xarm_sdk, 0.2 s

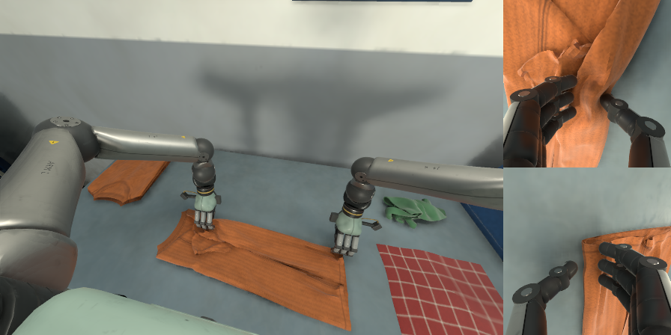R 447 -239 44, -35 0 -94, -94 0 35, 25, tips 0 -21 145, 23 23 147, 0 21 147, -23 21 147. L 437 253 49, -26 -1 -97, 97 2 -26, 32, tips 0 25 145, 23 -21 147, 0 -24 147, -23 -20 147. Base. Head 12 45. Camera 135 17 693, 69 15 -71, 21 -98 0
right.set_servo_cartesian([446.8, -239.1, 43.8, 159.6, -0.1, -89.7])
right.set_gripper_position(167)
right.move_thumb(0.0, -21.1, 145.0)
right.move_index(23.0, 23.2, 146.6)
right.move_middle(0.0, 21.4, 147.2)
right.move_ring(-23.0, 21.0, 146.6)
left.set_servo_cartesian([437.3, 253.0, 49.2, -165.0, 0.6, 91.1])
left.set_gripper_position(214)
left.move_thumb(0.0, 25.3, 145.5)
left.move_index(23.0, -20.8, 146.8)
left.move_middle(0.0, -24.1, 147.1)
left.move_ring(-23.0, -20.4, 146.8)
base.move(0.0, 0.0, 0.0)
head.move(12.0, 44.9)

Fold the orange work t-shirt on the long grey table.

right.set_servo_cartesian([444.8, -238.6, 48.0, 160.5, 0.1, -89.7])
right.set_gripper_position(292)
right.move_thumb(0.0, -31.3, 144.2)
right.move_index(23.0, 29.8, 146.8)
right.move_middle(0.0, 29.8, 146.3)
right.move_ring(-23.0, 30.3, 146.2)
left.set_servo_cartesian([437.4, 253.0, 47.4, -165.3, 0.5, 91.1])
left.set_gripper_position(318)
left.move_thumb(0.0, 34.1, 144.8)
left.move_index(23.0, -31.1, 146.1)
left.move_middle(0.0, -31.1, 147.1)
left.move_ring(-23.0, -31.4, 146.8)
